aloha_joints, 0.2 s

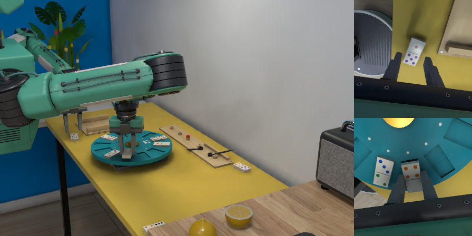R joints 104 31 -116 123 -90 68 30, 440 -96 828, 0 0 -100, 86 -51 0, 29. L joints 96 65 -116 142 75 -76 -14, 352 262 806, 0 0 -100, 100 -3 0, 42. Torso joints 543. Base. Camera -94 -1458 1461, 44 83 -33, 88 -47 0
[1.672, 1.138, -2.019, 2.470, 1.314, -1.320, -0.242, 0.38, 1.811, 0.537, -2.029, 2.147, -1.576, 1.179, 0.530, 0.26, 0.543, 0.000, 0.000, 0.000]

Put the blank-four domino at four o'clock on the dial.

[1.661, 1.135, -2.028, 2.461, 1.299, -1.310, -0.339, 0.38, 1.802, 0.535, -2.035, 2.147, -1.588, 1.174, 0.536, 0.14, 0.543, 0.000, 0.000, 0.000]
